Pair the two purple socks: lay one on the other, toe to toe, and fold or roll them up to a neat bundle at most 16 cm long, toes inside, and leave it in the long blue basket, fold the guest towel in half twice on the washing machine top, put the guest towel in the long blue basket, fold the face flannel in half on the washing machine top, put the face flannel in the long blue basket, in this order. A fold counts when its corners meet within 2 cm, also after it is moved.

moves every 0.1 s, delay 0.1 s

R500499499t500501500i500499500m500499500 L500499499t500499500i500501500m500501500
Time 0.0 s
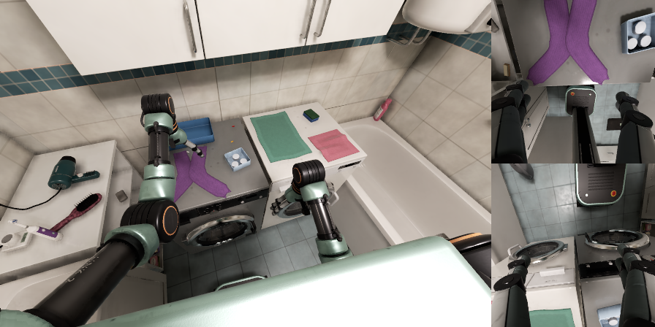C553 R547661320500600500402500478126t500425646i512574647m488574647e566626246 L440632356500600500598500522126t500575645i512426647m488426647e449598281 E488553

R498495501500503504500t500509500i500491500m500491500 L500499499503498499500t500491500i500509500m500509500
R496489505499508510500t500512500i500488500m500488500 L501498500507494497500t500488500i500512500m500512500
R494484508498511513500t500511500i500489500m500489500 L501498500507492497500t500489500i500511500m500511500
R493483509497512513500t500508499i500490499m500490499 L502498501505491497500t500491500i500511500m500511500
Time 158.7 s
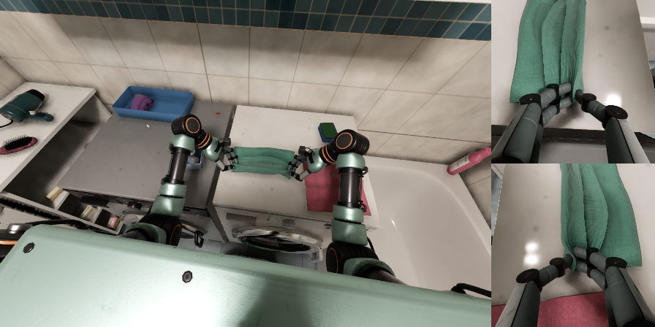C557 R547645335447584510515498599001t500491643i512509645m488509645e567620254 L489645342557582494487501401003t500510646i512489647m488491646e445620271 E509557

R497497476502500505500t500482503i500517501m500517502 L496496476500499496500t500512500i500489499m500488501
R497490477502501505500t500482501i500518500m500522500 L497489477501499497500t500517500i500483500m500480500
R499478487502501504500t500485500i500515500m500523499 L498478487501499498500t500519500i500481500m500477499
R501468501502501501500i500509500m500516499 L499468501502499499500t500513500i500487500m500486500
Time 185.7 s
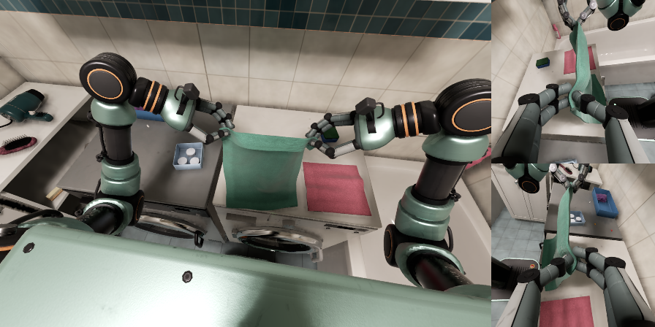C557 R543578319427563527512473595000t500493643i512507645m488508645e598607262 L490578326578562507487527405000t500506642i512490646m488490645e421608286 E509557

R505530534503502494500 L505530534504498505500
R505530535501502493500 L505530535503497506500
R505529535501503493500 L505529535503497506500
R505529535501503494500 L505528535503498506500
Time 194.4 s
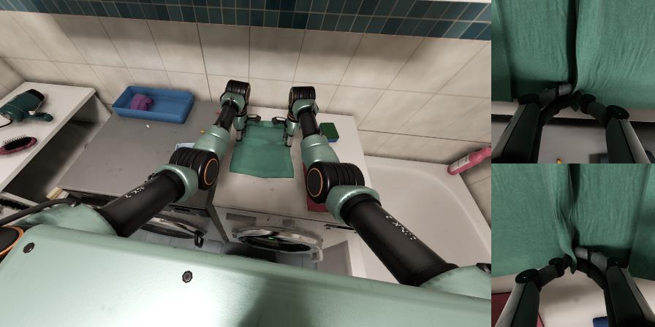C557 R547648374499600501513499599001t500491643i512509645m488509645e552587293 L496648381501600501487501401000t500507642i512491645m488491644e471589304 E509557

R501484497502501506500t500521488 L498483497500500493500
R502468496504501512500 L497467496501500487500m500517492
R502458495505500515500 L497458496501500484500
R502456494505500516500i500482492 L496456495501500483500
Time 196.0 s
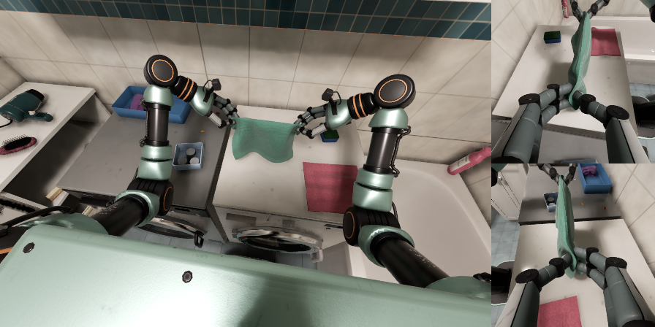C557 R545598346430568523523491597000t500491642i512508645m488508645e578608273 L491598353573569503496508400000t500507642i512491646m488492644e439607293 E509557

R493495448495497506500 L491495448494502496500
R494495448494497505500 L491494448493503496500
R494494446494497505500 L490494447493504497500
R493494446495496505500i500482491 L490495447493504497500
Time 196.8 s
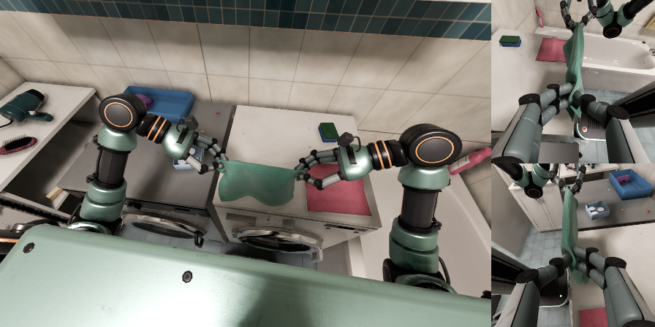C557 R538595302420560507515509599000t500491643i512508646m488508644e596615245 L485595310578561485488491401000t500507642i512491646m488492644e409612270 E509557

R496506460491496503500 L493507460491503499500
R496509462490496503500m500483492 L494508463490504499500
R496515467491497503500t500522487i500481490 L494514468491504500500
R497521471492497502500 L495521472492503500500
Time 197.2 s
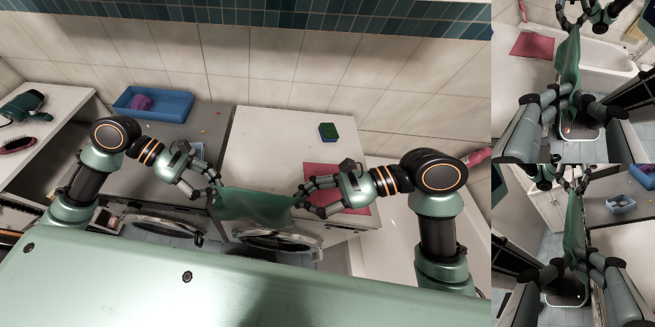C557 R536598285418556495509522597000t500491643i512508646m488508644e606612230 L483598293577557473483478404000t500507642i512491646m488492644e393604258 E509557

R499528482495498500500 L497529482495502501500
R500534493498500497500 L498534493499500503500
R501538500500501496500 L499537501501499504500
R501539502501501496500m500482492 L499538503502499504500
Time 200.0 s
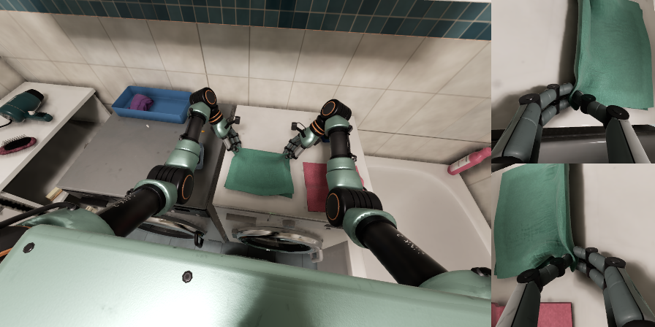C557 R546646357449585488514522597000t500491644i512507645m488508645e567601283 L493646364546585475487478403000t500507642i512492645m488492644e453602298 E509557

hold
hold
L500499498
L500499500500500501500
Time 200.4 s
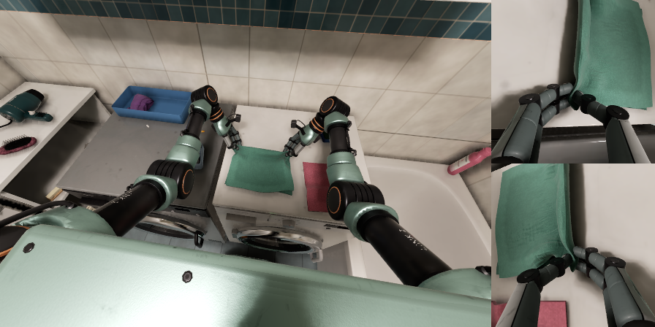C557 R546646358450586488514522596000t500491644i512507645m488508645e567598286 L493646366546585475488478403000t500507642i512492645m488492644e454599301 E509557

R500496499501501501500 L500495499501499500500
R500480497505502503500 L499480496504497496500
R500464493508504505500 L498465493506496492500
R499458490510504506500 L497458491508496491500
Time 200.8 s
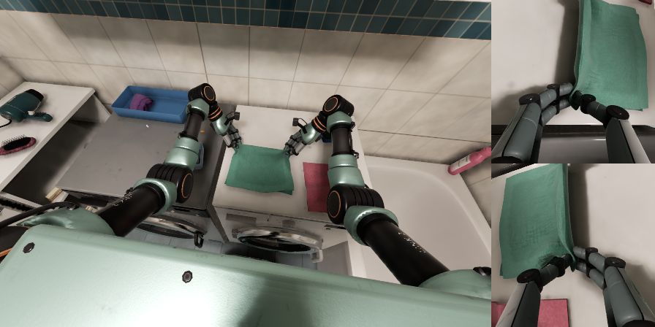C557 R546641357447585493516518597000t500492644i512507645m488508645e567600283 L492641365549585480490482402000t500507642i512492645m488492644e453601299 E509557

R499457490510504507500 L498456491508496491500
R500457491510504508500 L498457492508496490500
R500459492510504508500 L498459493507496490500
R499459492509503507500 L498459492506497492500
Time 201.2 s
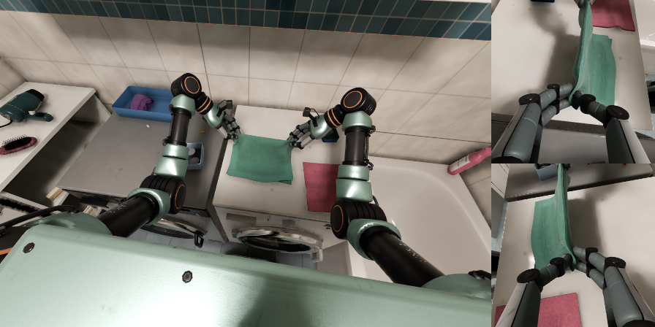C557 R546623355439579509521505598000t500492643i512507646m488508645e570606277 L492623362561579493494496400000t500507642i512491645m488492644e448607294 E509557

R499459490508502506500i500481490 L498458490506498492500
R499460483507502507500 L496460483505499492500
R498464474505501508500 L495465474503499492500m500517492
R496473463502499508500 L494473463500500493500
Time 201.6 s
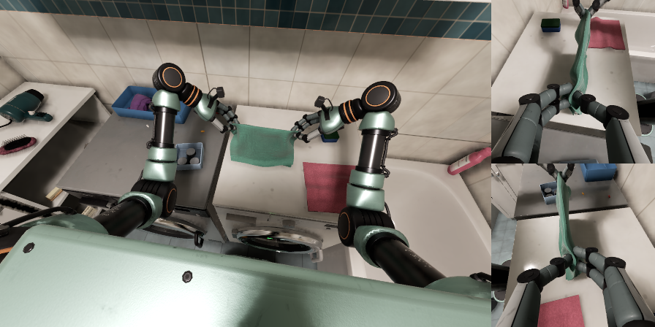C557 R545606349432571520525496597000t500492643i512508646m488508645e575608273 L491606357570572502498505400000t500506642i512491646m488492644e442608291 E509557

R495482455500498507500m500481491 L493481455497502494500
R494487449498498507500 L492487450496503495500
R494490448497497508500 L491490448495503495500
R494491448497497508500 L491491448494504495500
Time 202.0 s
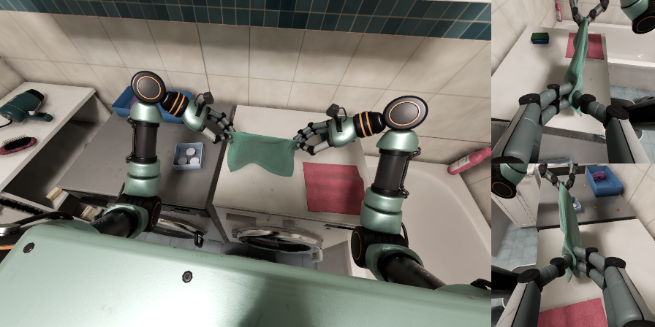C557 R542598330425564519523499597000t500492643i512508646m488508645e582613262 L489598338575566498496502400000t500506642i512491646m488492644e431612284 E509557

R494492447497497508500 L491492448494504496500
R494494447496497508500 L491494449494504496500
R494497449496497509500 L492496450493504496500
R495500452495497509500 L492499452491504496500
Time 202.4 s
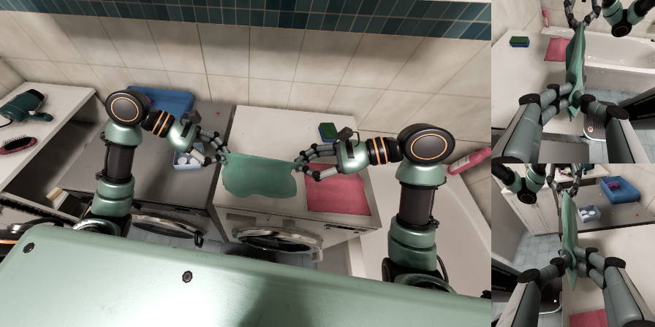C557 R539595309418556513519505598000t500492643i512508646m488508645e595615245 L486595316578562489491494401000t500507642i512491646m488492644e414613272 E509557

R495503453493497508500 L492503453490503496500
R495507455492497508500 L492507456490503496500
R496511458492496508500 L492510459489504496500
R497516466497497507500 L493515467491503498500
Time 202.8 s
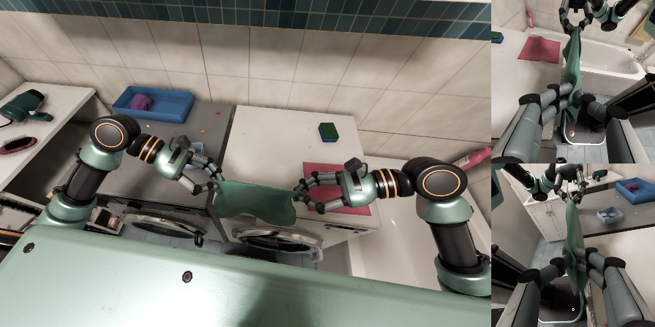C557 R536597289412547504514517598000t500492644i512508646m488508645e614606223 L483597296580555477485482403000t500507642i512491646m488492644e392603259 E509557

R499522475504497505500 L495521476493502500500
R500526484510498503500m500481491 L497526485496501501500
R501528492515499501500 L498528493499500502500
R502529497518501499500 L498528498501500504500
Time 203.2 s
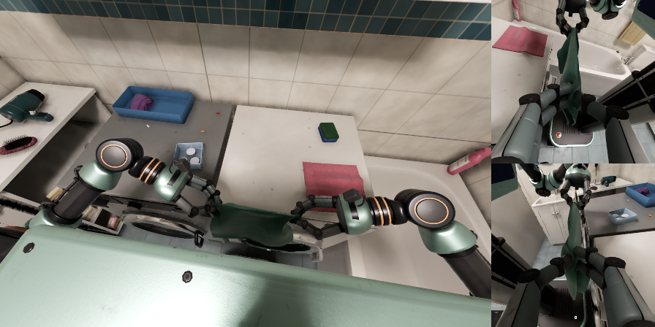C557 R535606279409541504509510599000t500492644i512508646m488508645e623594208 L482606286579553470482473405000t500507642i512491646m488492644e385598248 E509557

R502529499519502497500 L498528501501500505500
R502527499519502496500 L499526502502499505500
R502524500519502495500 L499523502502499505500
R502520500519503494500 L499519502502500505500
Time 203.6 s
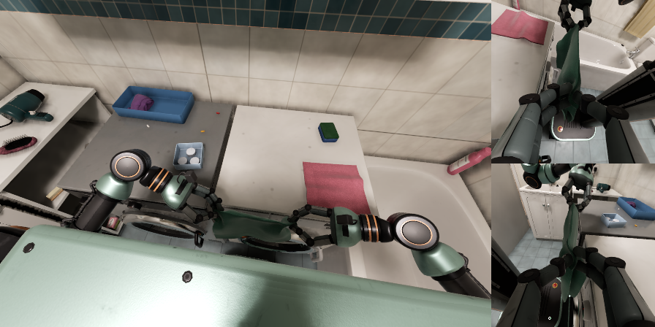C557 R535617278411542517510483598000t500492643i512508646m488508645e620592197 L482617286576558472484474405000t500507642i512491646m488492644e395608241 E509557

R502517500519504494500 L499516502501500505500
R502515500519504494500 L499513502501500505500
R501514500519504493500 L499513502502500505500
R501513500519504492500 L498512502502500504500
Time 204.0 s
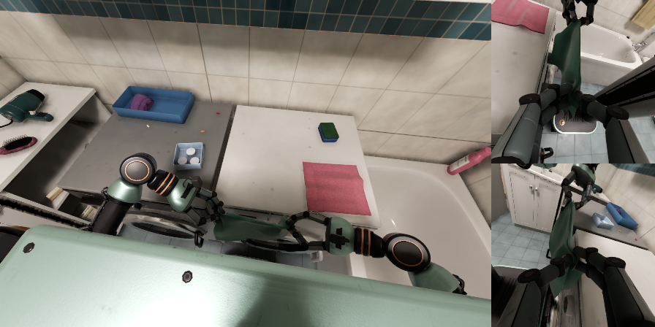C557 R535624279415542533513457589000t500492643i512508646m488508645e617590188 L482624286572564472485475404000t500507642i512491646m488492644e404614237 E509557

R501513500518504492500 L498512501501499504500
R501513500518505492500 L499512501501499503500
R501513500518506491500 L499512502501500503500
R501513499517506491500 L499512502501500503500
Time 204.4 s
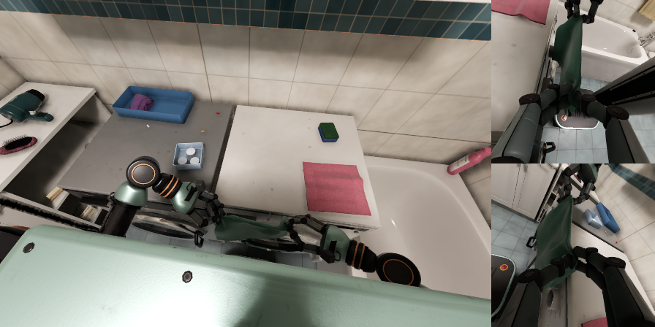C557 R535628279422539549513434574000t500492643i512508646m488507645e606591178 L482628286569568474487476404000t500507642i512491646m488492644e411617235 E509557

R501514500517506491500 L499512503501499502500
R502515503516506490500 L500511505501499502500
R502514507515506491500 L500511508502500502500
R503513514512508491500i500480489 L502511515502499502500
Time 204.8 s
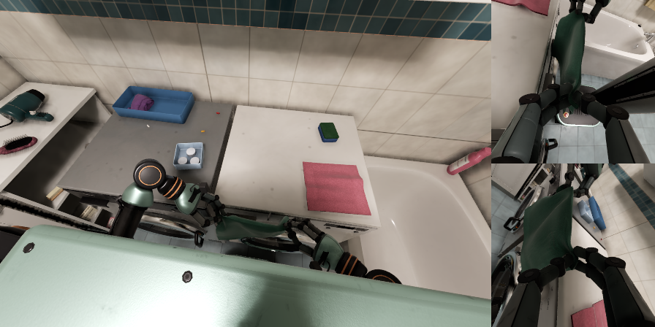C557 R535633281432535564509417554000t500492643i512508646m488507645e588592168 L482633288566570475488477403000t500507642i512491646m488492644e416619233 E509557

R504513521508510492500 L503510523502499503500
R504511527503510493500 L504508529502499503500
R504508531498510494500 L504506532502499502500
R505507533494508495500 L504504532503499501500
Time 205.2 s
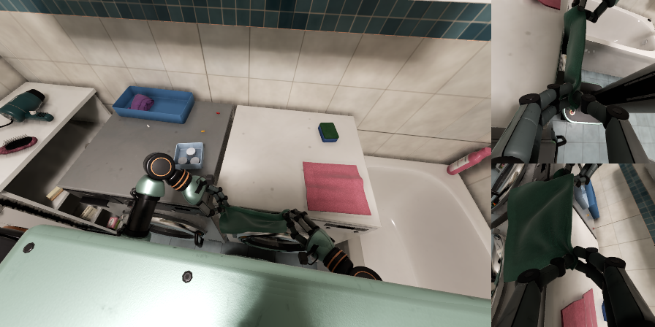C557 R537637290445534576507411545000t500492643i512508646m488507645e567599168 L484638298564573478490480403000t500507642i512491646m488492644e425622239 E509557

R505505533490506497500 L504503532503499500500
R505503533486504499500 L505502532504499501500
R505501532483502501500 L505502531504499501500
R506501531481501502500 L504502530
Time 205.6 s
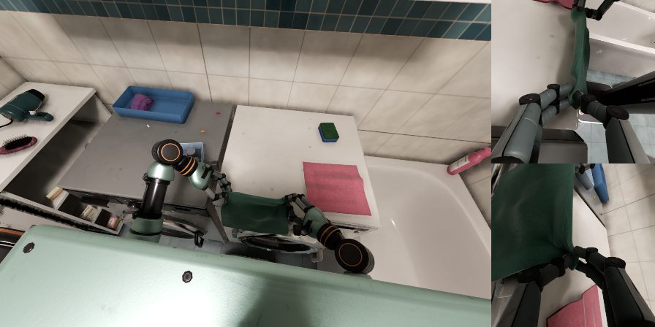C557 R539639304452548573508419559000t500492643i512507646m488507645e554610181 L486639312564575482491484402000t500507642i512491645m488492645e432624249 E509557

R506502529481501502500 L504502528503500501500
R504501526481501501500 L504501525
R503501524481500501500i500481490 L503502523502499501500
R504501524481500501500t500523486 L503502522502499502500
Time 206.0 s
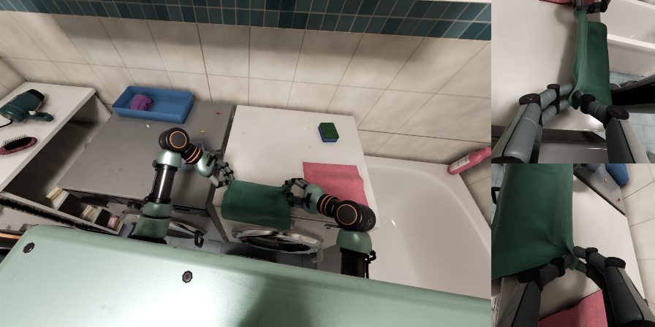C557 R540641316452566558511439578000t500492644i512507646m488507645e555621203 L487641324563576484491487401000t500507642i512491645m488492645e437623258 E509557

R504502523481501501500 L503502522
R504502522481501501500 L503502521501500502500
R503502522481501501500 L503503521501500503500
R503502523481500500500 L503502521501500503500
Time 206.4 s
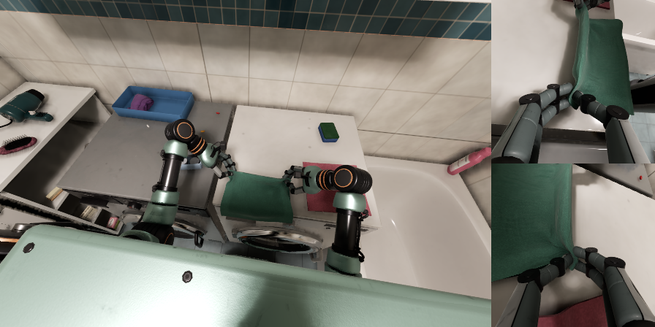C557 R542642326451579538513464592000t500492644i512507645m488507645e557625228 L488642334560578486492488401000t500507642i512491645m488492645e441621266 E509557

R503502523482500500500 L503502521500500503500
R504502523482501501500 L503502522500501503500
R504502523482501501500 L504502523500502504500
R505502527482501500500 L504502526499502505500i500518491
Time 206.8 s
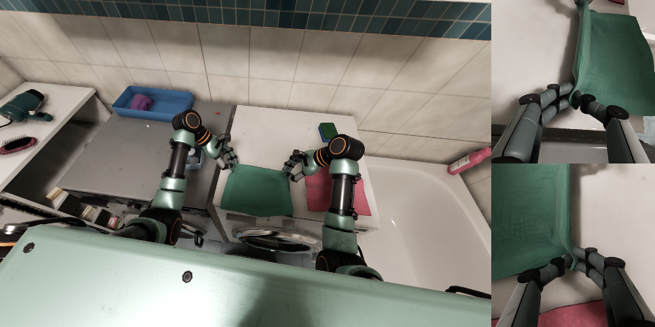C557 R543644336451586515514491599000t500492644i512506645m488507645e560621250 L490644343557581485491488401000t500507642i512491645m488492645e445618275 E509557

R505503530483500500500 L504503528498502506500
R504503532485500499500 L505503531497502506500
R504502532488500499500 L505502532496502506500
R504501530491499499500 L504501530497502505500
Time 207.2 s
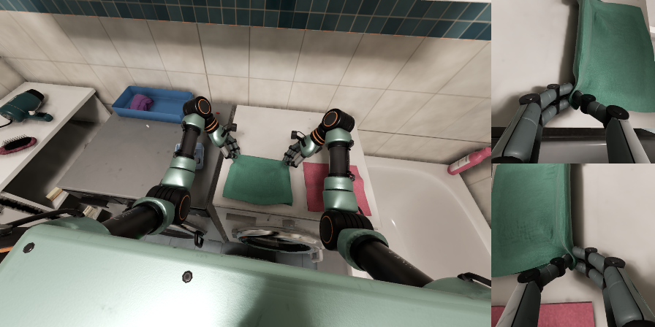C557 R545646349451587494514515598000t500492644i512506645m488507645e564611272 L491646356549585479489482402000t500507642i512492645m488492645e451611288 E509557

R504502527493499499500 L504500526498501504500
R503500518495500499500 L503499518
L501499507500500501500
hold
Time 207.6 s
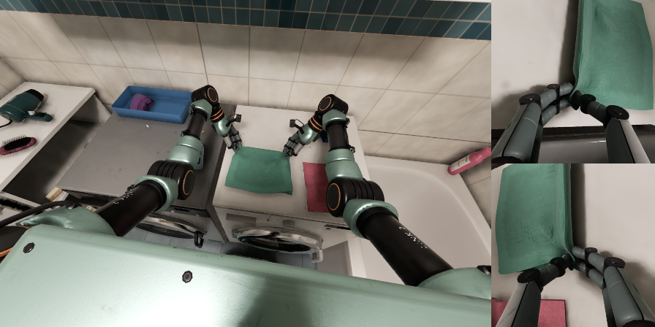C557 R546646358452586485513524596000t500492644i512506645m488507645e566596287 L493646365545586475488478403000t500507642i512492645m488492645e454599300 E509557

hold
hold
hold
R500500499501501500500t500522487i500483492m500483491 L500500499500499499500t500481489i500517491m500516492
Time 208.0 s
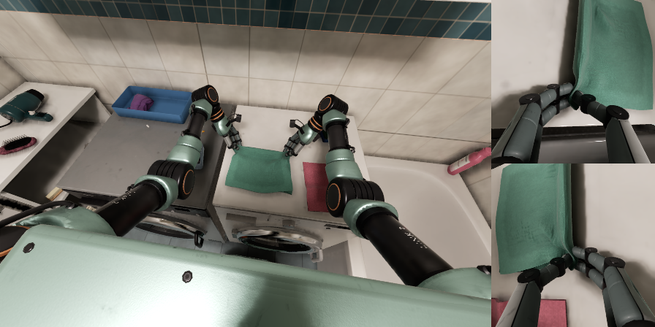C557 R546646358452587485513524596000t500492644i512506645m488507645e566596287 L493646366544586476488479403000t500507642i512492645m488492645e455599301 E509557

R500497499502501501500t500512493i500493496m500492495 L499497499501499498500t500491495i500508495m500507496
R501487501503502501500t500495500i500508501m500507500 L499486501503499498500t500507501i500494500m500494501
R502476502505502501500t500493502i500508502m500507502 L499476503504498499500t500510503i500493501m500492502
R504473499508502499500t500483502i500517501m500516502 L498472501507498500500t500520503i500484501m500483502
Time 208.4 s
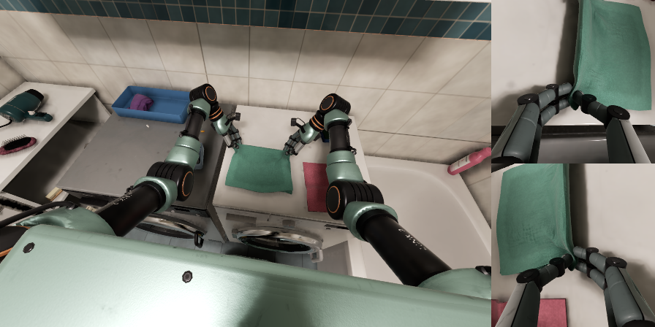C557 R546643359451587489515521597002t500490643i512509645m488510645e566598286 L493643366547586479489482402002t500509642i512489645m488490645e454600300 E509557

R507475495511501497500t500476502i500523501m500522502 L496475496510499500500t500526502i500477501m500477501
R509479490513501496500t500478500i500522500m500522500 L494479491513500501500t500522501i500479501m500479501
R509482487514501495500t500486500 L492482490514500503500t500513500m500487500
R510486484513500493500 L492486488515500504500i500494500
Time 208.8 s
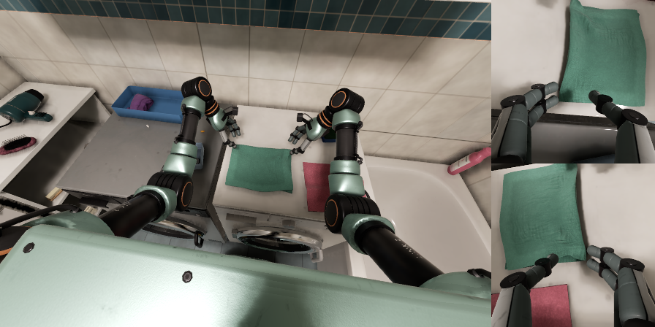C557 R550633357455589506518503598048t500467646i512532647m488531647e566604280 L491633365546589494491498400050t500535646i512468647m488467647e453605295 E509557

R510489484513500492500m500503500 L492489487515500504500t500501500
R510491485513500493500 L492491487514501504500
R509491486512499493500 L492491488513501504500
R506494490507499495500 L495494492508500503500
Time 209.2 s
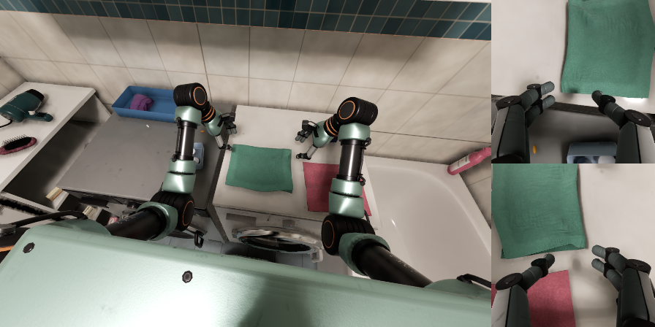C557 R554629351465591524517481597056t500463646i512536646m488536647e565612269 L487629361540591513490519402056t500537645i512464647m488464647e453612285 E509557

hold
R500499500
R500500501500500500500
hold
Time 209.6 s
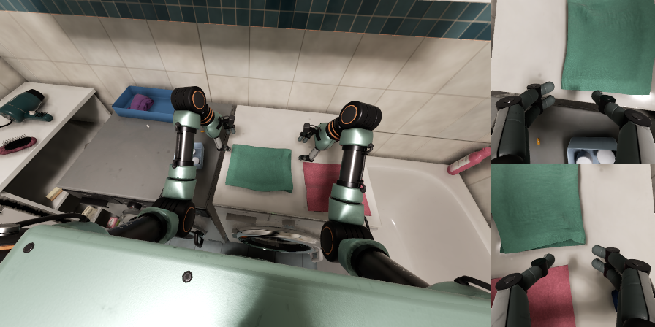C557 R555628350467591527516477596056t500463646i512536646m488536647e564614266 L486628360538591517490523403056t500537645i512464647m488464647e454614281 E509557

hold
hold
R500498498 L499498498
R500498498 L499498498
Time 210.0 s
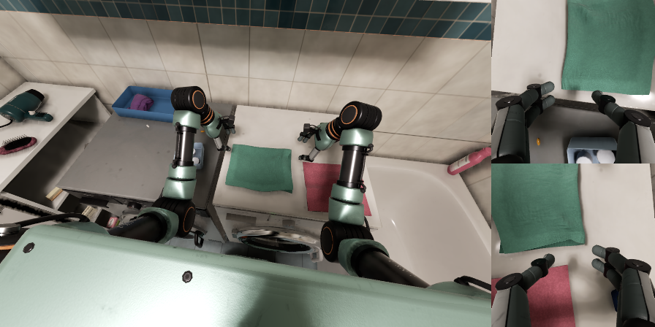C557 R555628350468591527516477596056t500463646i512536646m488536647e564614266 L486628360538591517490523403056t500537645i512464647m488464647e454614281 E509557

hold
hold
R485509486501498505500 L511508507504501499500
R470520473501496510500 L523517515507502497500
R464525467501496512500 L528521519509503496500
